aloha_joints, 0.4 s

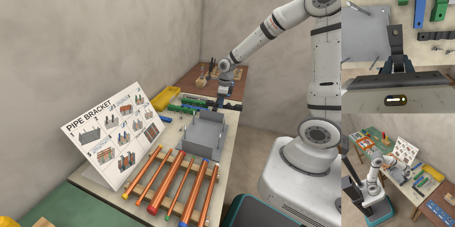R joints 13 13 123 -1 43 -29, 464 -93 117, 1 -1 -100, 30 -96 1, 30. Torso joints 491. Base. Camera 185 661 558, 55 -63 -54, -77 -64 -4
[0.221, 0.232, 2.147, -0.011, 0.751, -0.514, 0.27, 0.491, 0.000, 0.000, 0.000]

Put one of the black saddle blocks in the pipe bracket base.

[0.028, 0.154, 2.163, 0.000, 0.818, -0.290, 0.00, 0.491, 0.000, 0.000, 0.000]
